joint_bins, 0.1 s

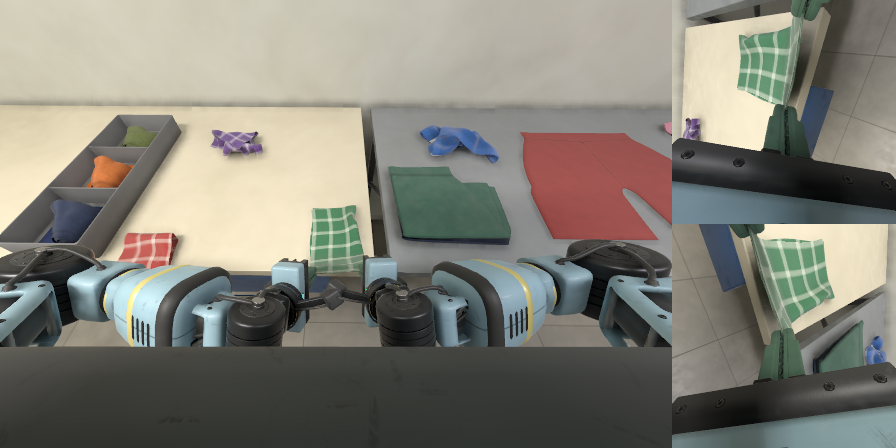R joints 80 30 -98 135 8 -96 9, 388 -59 876, 70 14 -70, 71 0 71, 2. L joints 79 32 -98 137 5 -91 9, 381 53 878, 70 -23 -68, -70 -1 -72, 2. Torso joints 447. Base. Head 0 54. Camera 164 0 1351, 59 0 -81, 0 -100 0

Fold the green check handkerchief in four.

130 128 137 129 146 127 126 0 131 128 136 129 146 127 127 0 128 128 128 128 128 128
